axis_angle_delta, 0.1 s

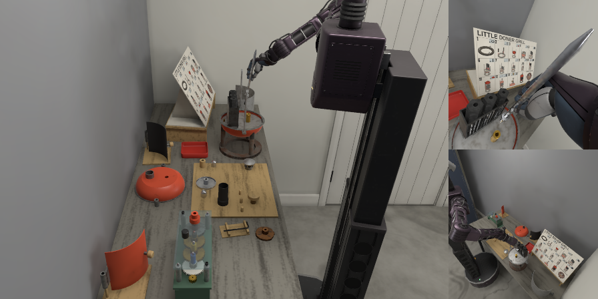R 368 -484 366, 29 8 -95, 65 -75 13, 0, tips 11 32 104, 20 47 106, 5 40 104, -8 37 47, -19 35 43. Base. Camera 170 1115 983, 16 -84 -52, -98 -20 3

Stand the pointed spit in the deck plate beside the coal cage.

position: -0.1 -0.6 -2.8; rotation: -1.00 0.00 0.00 1.7; thumb: 0.4 0.7 -0.2; index: -0.2 -0.9 -0.3; middle: 0.0 0.0 0.0; ring: 0.0 0.0 0.0; little: 0.0 0.0 0.0
base: 0.0 0.0 0.0
